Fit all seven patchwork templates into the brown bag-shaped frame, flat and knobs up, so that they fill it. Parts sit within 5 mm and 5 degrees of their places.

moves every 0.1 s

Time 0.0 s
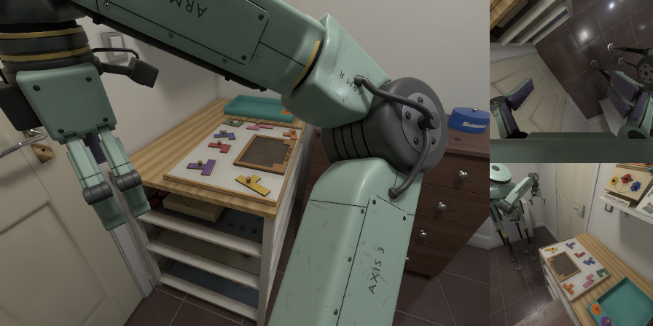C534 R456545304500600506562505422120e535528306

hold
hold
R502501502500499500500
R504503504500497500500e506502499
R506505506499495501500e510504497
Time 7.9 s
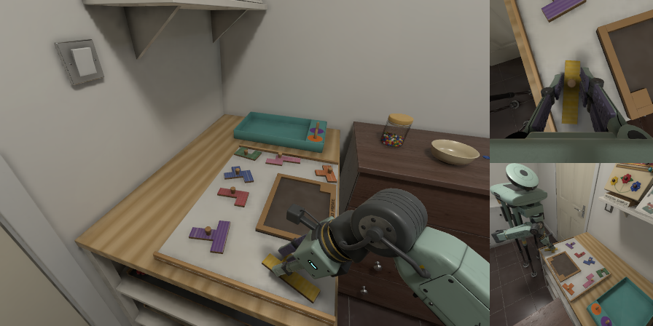C534 R519608318460586532562500578031e588586226

R500502500
hold
hold
R500500500500500500469
hold
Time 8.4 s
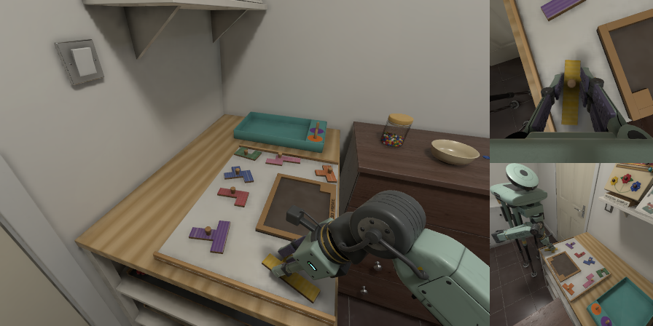C534 R519608318460586532563500578029e588586226

hold
hold
hold
hold
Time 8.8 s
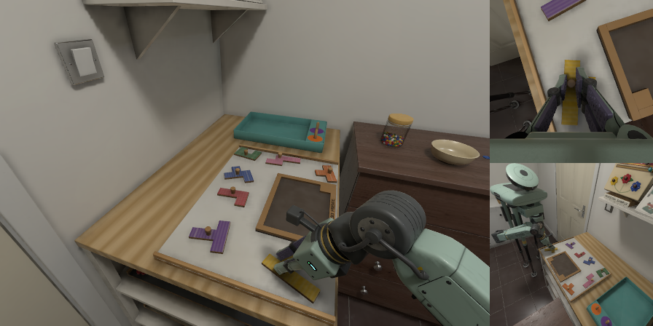C534 R519609318460586532563500578015e588586226

hold
hold
R500494500
R500485500
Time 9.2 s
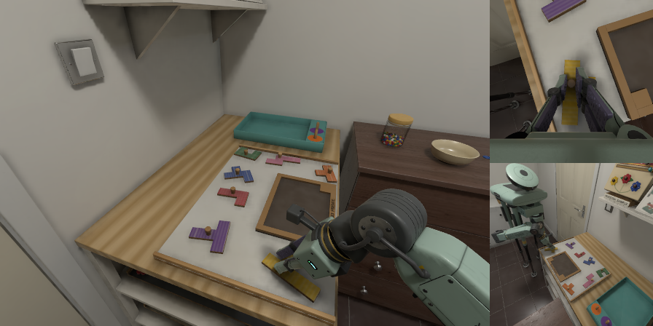C534 R519607318460586532563500578015e588586226

R501476508500503500500
R503472522500510500500
R504475537500518500500
R506483548501523500500
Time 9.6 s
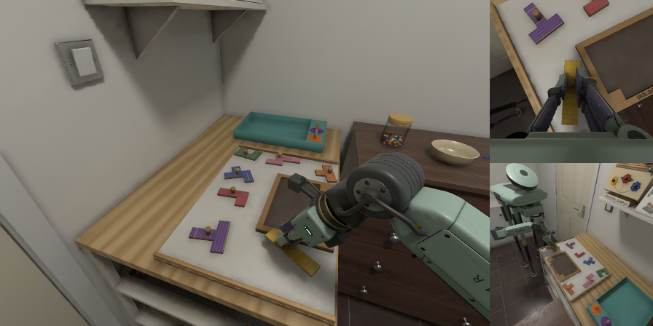C534 R520597326465586536573501569015e588575233

R507491553501526500500
R508496555501527500500
R508497556501528500500
R508498556501529499500
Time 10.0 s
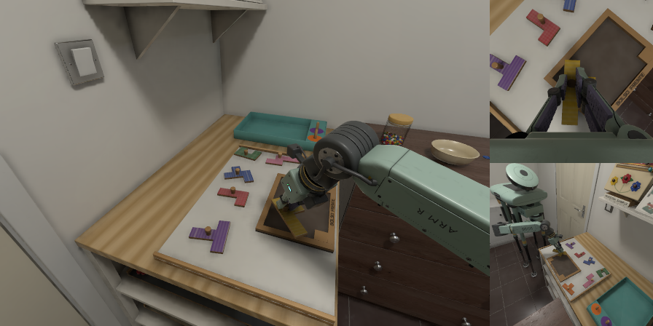C534 R524594352483586548595501532015e586558248

R508500555501528499500e486472546
R508501555501527499500e486488553
R508504555501528500500e487502557
R508506553501527500500e482501556
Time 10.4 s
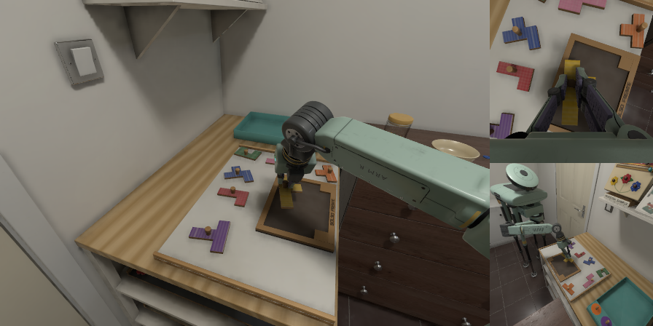C534 R526595372500586550600501498015e580551269

R507510547501524499500e481498547
R505515534501518499500
R503518521501511500500
R502518509500505500500
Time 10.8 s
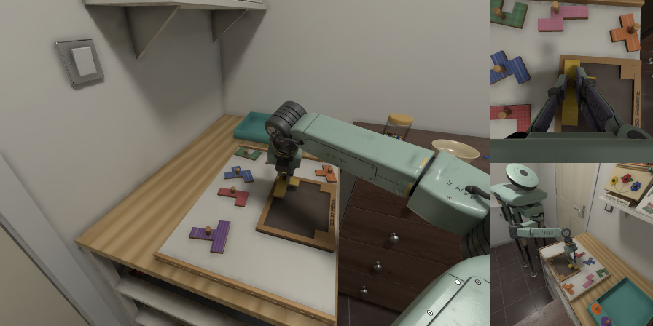C534 R528601388514586549596500471015e574551285

R501513501
R500506499
hold
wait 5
R501501500
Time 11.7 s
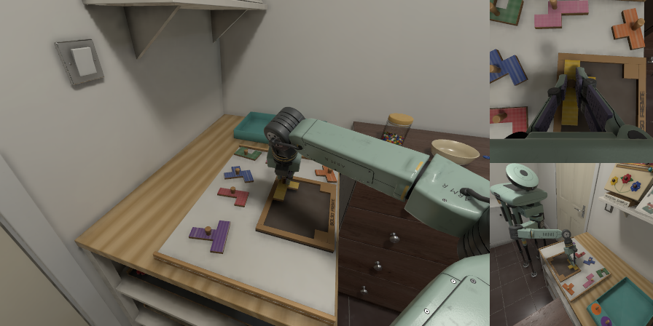C534 R528603388515586549596500471015e574553286

R501504501501501500500
R501506501
R500506500
R501505500
